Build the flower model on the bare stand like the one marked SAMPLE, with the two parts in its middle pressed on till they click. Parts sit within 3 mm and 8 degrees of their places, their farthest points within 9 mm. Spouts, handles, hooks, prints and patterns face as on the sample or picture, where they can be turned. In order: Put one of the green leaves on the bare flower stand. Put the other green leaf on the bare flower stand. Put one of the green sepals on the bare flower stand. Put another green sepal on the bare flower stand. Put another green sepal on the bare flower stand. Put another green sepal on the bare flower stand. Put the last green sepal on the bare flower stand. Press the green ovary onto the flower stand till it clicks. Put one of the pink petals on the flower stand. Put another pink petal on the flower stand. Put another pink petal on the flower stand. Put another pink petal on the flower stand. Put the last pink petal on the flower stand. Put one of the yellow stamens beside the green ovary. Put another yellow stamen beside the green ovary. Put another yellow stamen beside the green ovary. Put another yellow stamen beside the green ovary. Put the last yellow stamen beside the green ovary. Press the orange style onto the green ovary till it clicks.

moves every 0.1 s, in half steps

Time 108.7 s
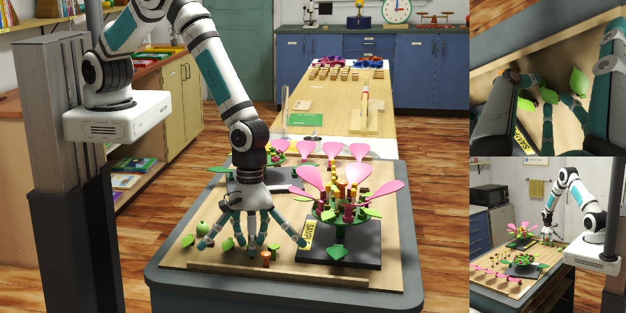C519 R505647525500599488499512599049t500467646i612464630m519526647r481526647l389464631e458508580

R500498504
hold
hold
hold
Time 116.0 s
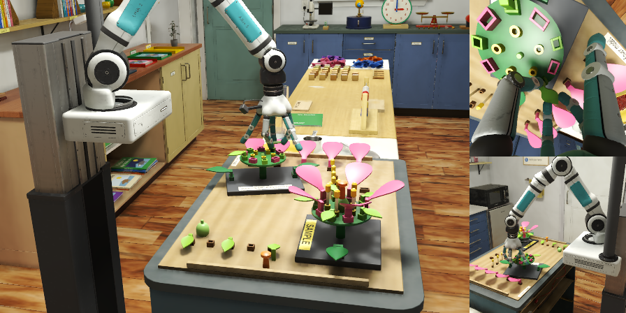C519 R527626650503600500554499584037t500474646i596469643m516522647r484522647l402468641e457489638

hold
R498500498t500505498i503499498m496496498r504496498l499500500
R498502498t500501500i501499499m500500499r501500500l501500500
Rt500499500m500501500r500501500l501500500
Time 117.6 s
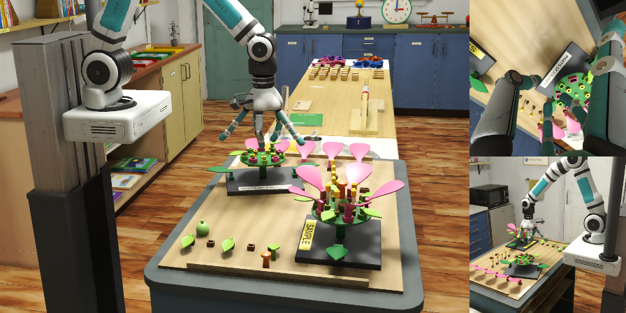C519 R516610603501600501526498596046t500470647i610464632m518525647r482525646l392465634e442481622

R468480375498478500500i504499497
R468490375498482500500
R469500377496488502500i503499497
R472508384496492502500
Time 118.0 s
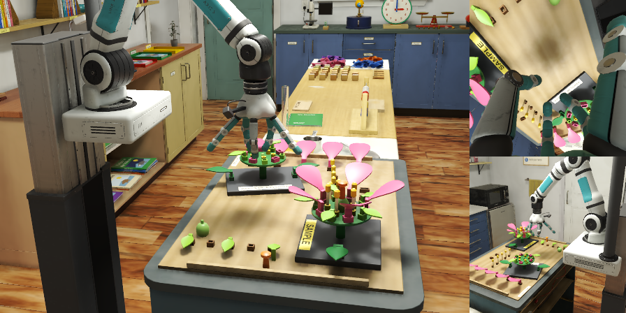C519 R510609577500600501515499599045t500470647i613463629m518525647r482524646l393465634e440481614

R477514396498496500500
R482514422
R486508447498500500500
R491502475
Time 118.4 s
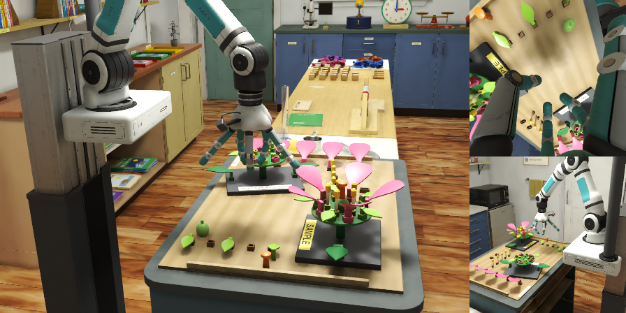C519 R507611562500600500513500599045t500470647i613463629m518525647r482524646l393465634e442484607

hold
hold
hold
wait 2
R498498502
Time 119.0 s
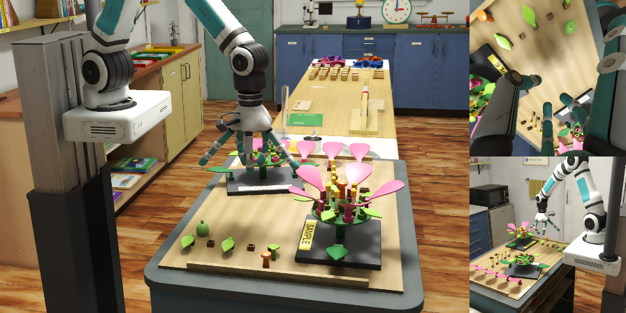C519 R507611561500600500513500599045t500470647i613463629m518525647r482524646l393465634e442484606

hold
hold
R498500500
hold
hold
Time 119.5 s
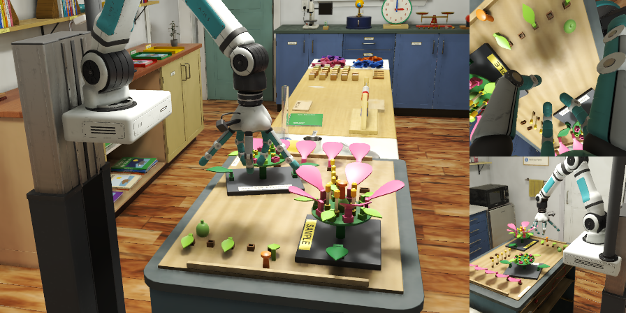C519 R507612562500600500513500599045t500470647i613463629m518525647r482524646l393465634e442484606

R498498500t500497501i498501502m502502501r499503501l497499498
Rt500483505i492503507m510513504r490514505l503501503
Rt500463505i483506513m523531504r478531505l513504508
Rt500452500i477507515m530541500r470541500l520507512
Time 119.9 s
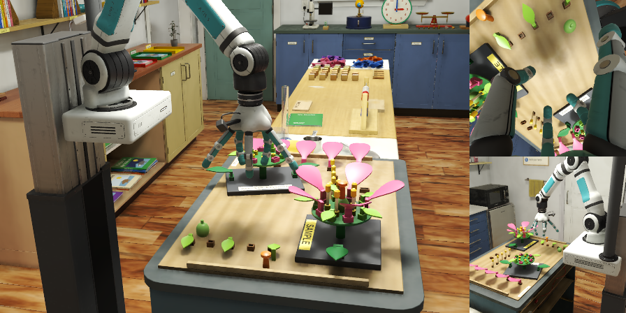C519 R507611562500600500513500599092t500445652i603467637m531544652r469543652l399467639e442484606

Rt500458495i479506512m526536495r474536495l519506510
Rt500474495
Rt500487497
Rm503504499r497504499
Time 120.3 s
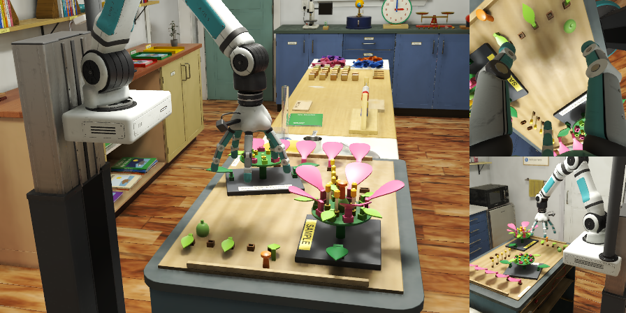C519 R507611562500600500513500599158t500410647i586472646m552572647r448572647l414472646e442484606

hold
Rt500501499
R495504494t500505500i496502500m497496500r503496500l504501500
R495514487t500508500i493503500m495493500r505493500l507502500
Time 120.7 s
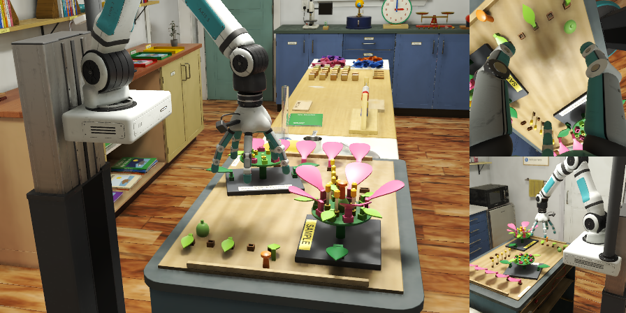C519 R506612561500600500513500599158t500412647i583473647m551571647r449571647l417473647e442484606

R491524477500498500500t500510500i491503500m494491500r506491500l510503500
R491528473t500510500i490503500m494491500r506492500l510503500
R491530471498498498500t500508500i490503500m494491500r506492500l510504500
R491528471t500506500i490503500m494492500r506492500l510504500
